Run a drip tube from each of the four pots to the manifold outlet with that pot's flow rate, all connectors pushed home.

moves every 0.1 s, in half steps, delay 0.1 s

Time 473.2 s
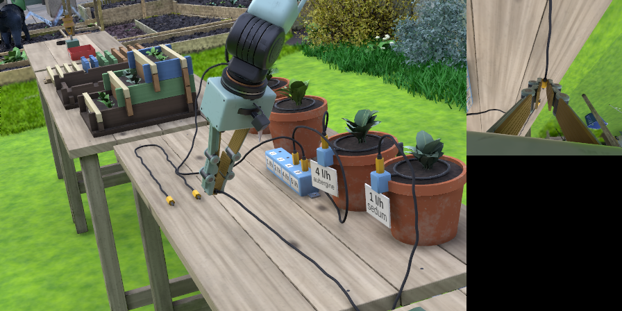C520 R471643611465591523417481447014e574497650

R518482527472526493500
R519482529474528492500
R520482527474528492500
R518482527475528494500
R519482529475528494500
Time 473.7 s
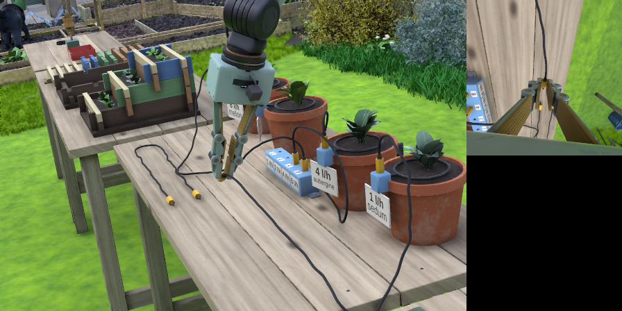C520 R477638618472596507407475475014e574481662

R519482529475530494500
R519484529475530496500
R520482527477530496500
R521482529480530497500
R521484529480530497500
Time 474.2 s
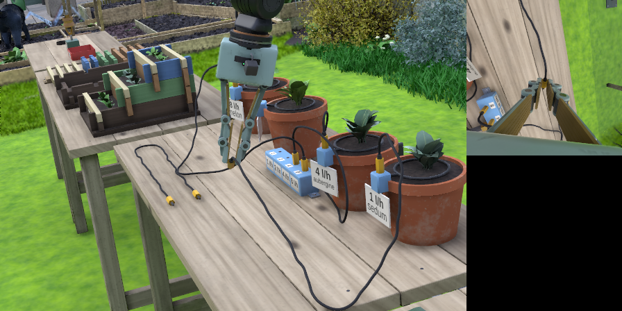C520 R482633625473596493404474508014e575468674

R518484527480530497500
R519484529480530497500
R521482529480532499500
R521482529483532500500
R519482529483532500500
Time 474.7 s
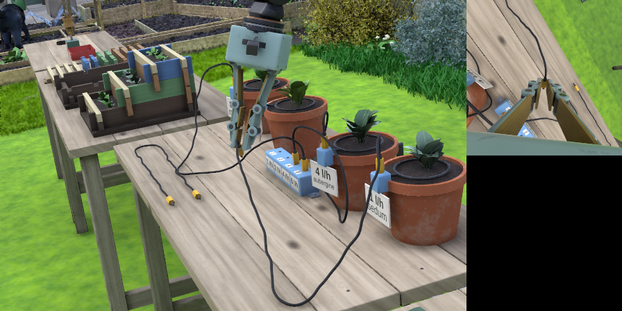C520 R488628633470594483411479541014e578458683

R522484530485532499500
R522484530485532499500
R523484528485532501500
R522486530485534501500
R522484532486534503500
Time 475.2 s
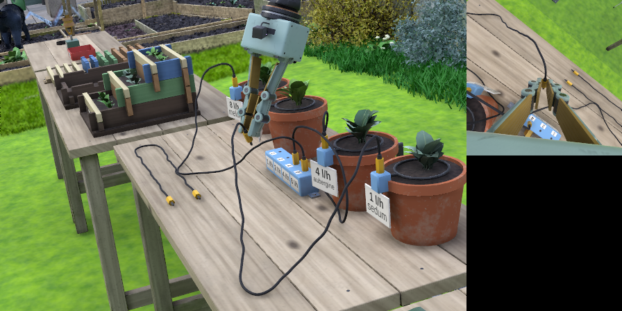C520 R494623641462590479429486569014e583450689

R524488536488534502500
R524490538489534504500
R525488540489534504500
R525490540491534505500
R525490540491534505500
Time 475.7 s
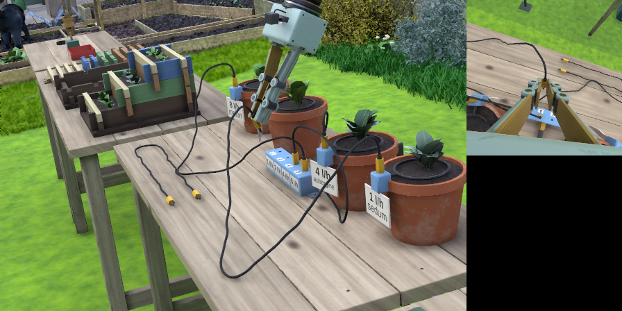C520 R500619650452586482456494589014e589443691

R527490539492536507500
R527492539494536506500
R527494539496536508500
R526494542497536510500
R528498541498538511500
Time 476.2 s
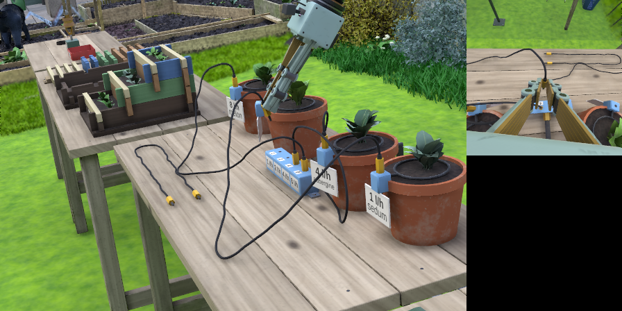C520 R507616661442581492487501599014e595439690

R530502542500538511500
R528510543502538510500
R528516541502536512500
R524528538505536513500
R521538535507536514500
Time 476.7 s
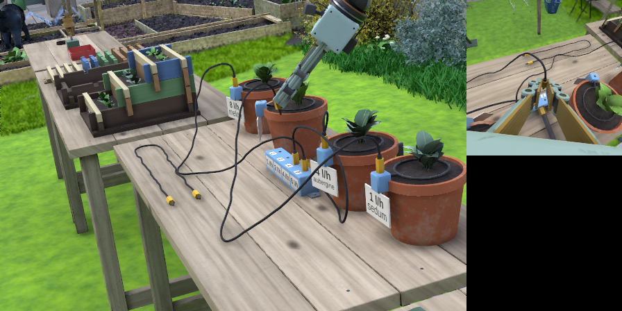C520 R515618672434574511520504598014e597440682

R516552532510536516500
R512562528510534516500
R506574521511530513500
R498582518510522509500
R491570512506512506500
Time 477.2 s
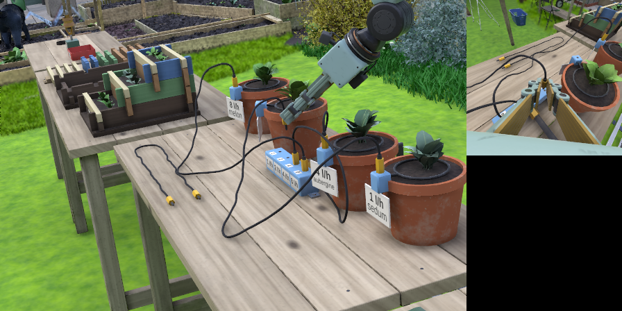C520 R518634680432565536548502588014e590460663

R490550508503506501500
R494524502
R498508501
hold
hold
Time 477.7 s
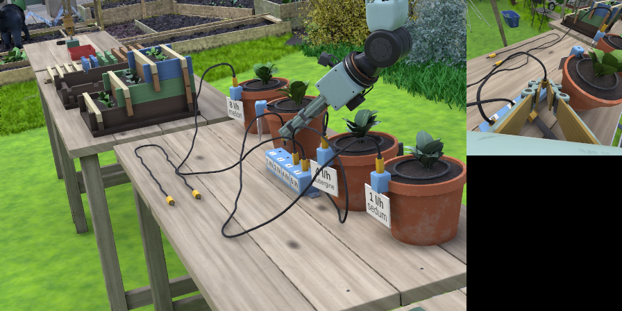C520 R517643682433563540552500586014e584472657

hold
hold
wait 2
R493504505
R484510510
R483514511
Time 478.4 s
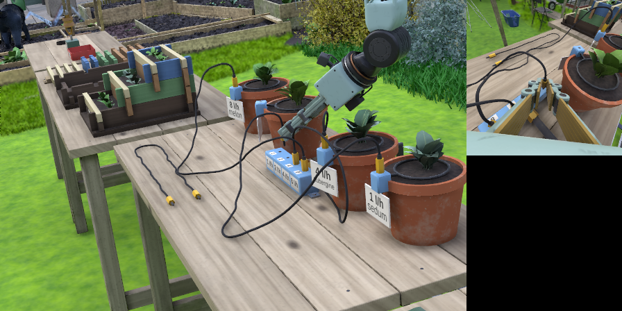C520 R516643682433563540552500586014e584472657

R488514507
R493512505
R497514503
R499514503
R500514500
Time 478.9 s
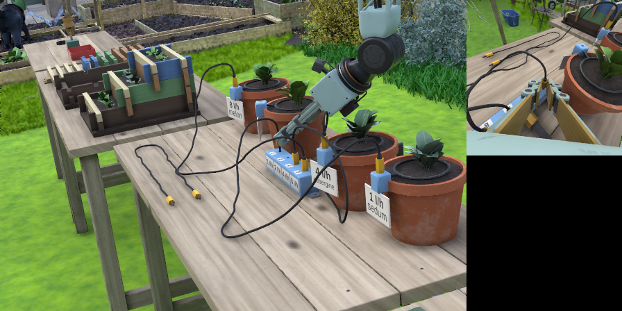C520 R513647684433563540551500586014e580476659

R500516500
R500518500
R500522500
R498522501
R498524501
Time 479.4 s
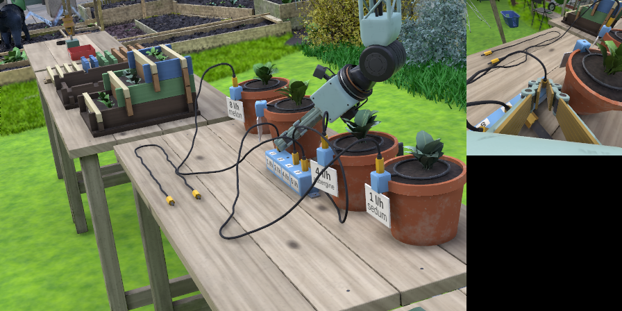C520 R513650684432562540552501586014e578480657

R496528501
R498520501499500496500
hold
hold
R498510501
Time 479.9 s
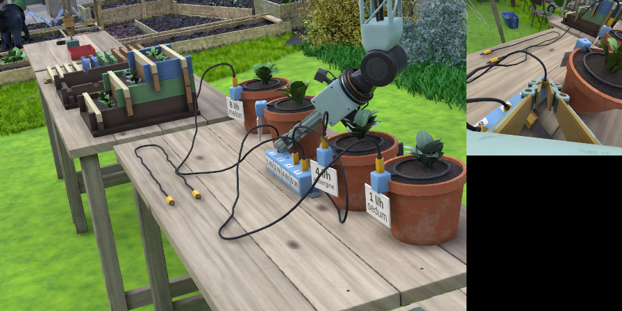C520 R513652684432561541552500586014e578483655

R498500501
R498498501
hold
hold
R500500500501500502512
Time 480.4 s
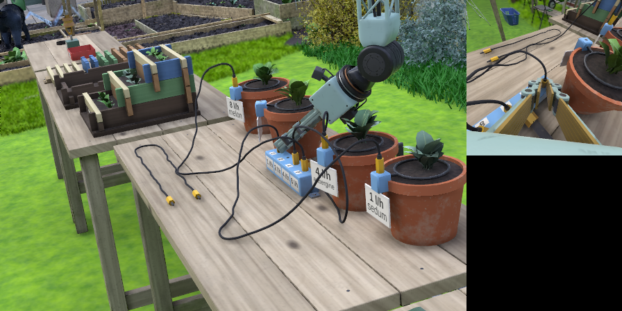C520 R513651684434563540551500586013e578480657

hold
hold
hold
R505492496
R514480491500498500500
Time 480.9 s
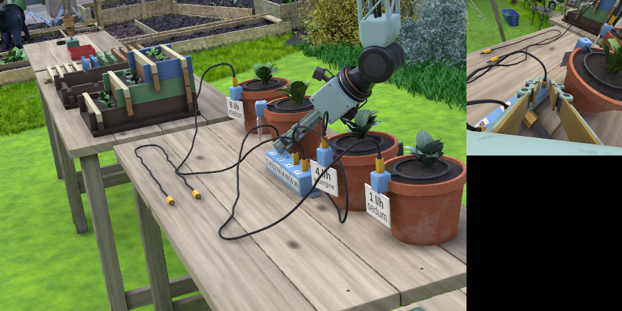C520 R513651684433563540551500586026e578481657

R521458486496496499500
R520434484492498501500
R512424485484502497500
R502430487475506494500
R488442491468510493500
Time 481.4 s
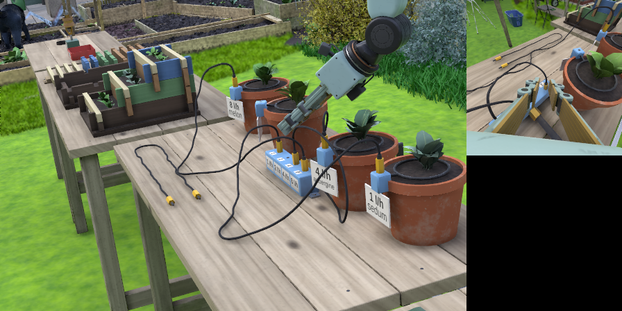C520 R517636680433566534551508586026e586466661

R482452492465512491500
R476460492464512490504
R470464494464512490500
R463468492464512490500
R458474490464512490500
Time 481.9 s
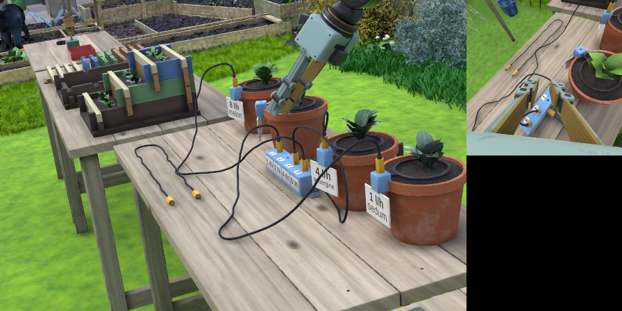C520 R511625678441579518561529573030e591447680

R454480491464510488500
R448484491465510487500
R446490492465510485500
R443496489465510485500
R441498490467508484500
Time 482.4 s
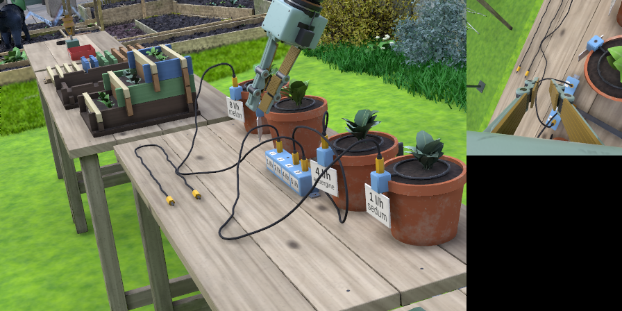C520 R498621675452588498573541555030e588441697

R436500487466508483500
R433502486467508480500
R428500484468506477500
R427504482468504477500
R426510484468504477500
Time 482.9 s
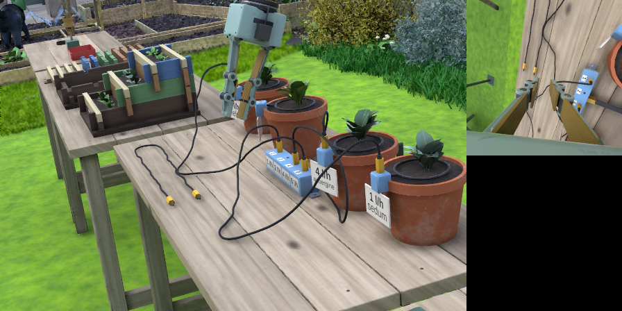C520 R483622672468592476585539537030e577447710

R427518486470504477500
R429524485471502474500
R431530485471500474500
R434538488474498475500
R441542490478496476500
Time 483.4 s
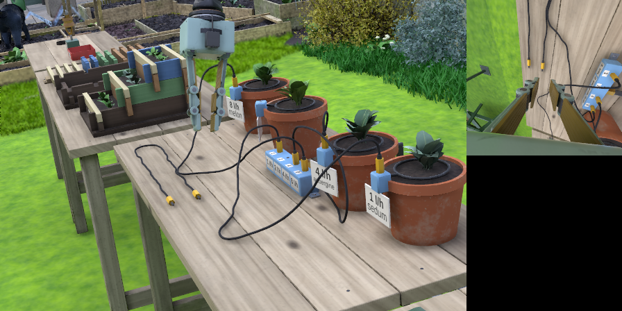C520 R464628669491589456594523527030e558468720

R451548488483494476500
R460554489485494478500
R469562490489496481500
R479578489492496484500
R489578487493496488500
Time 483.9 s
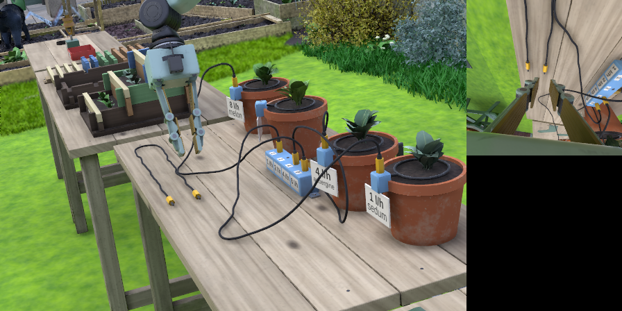C520 R453642666514584448595503531030e540502724

R496564489
R502538493
hold
hold
R501500502500500500500
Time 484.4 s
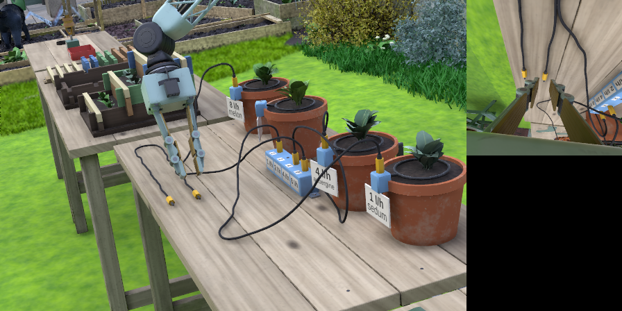C520 R453653664518582446595500532030e535519723

hold
hold
R502512495
R503524490
R503536486
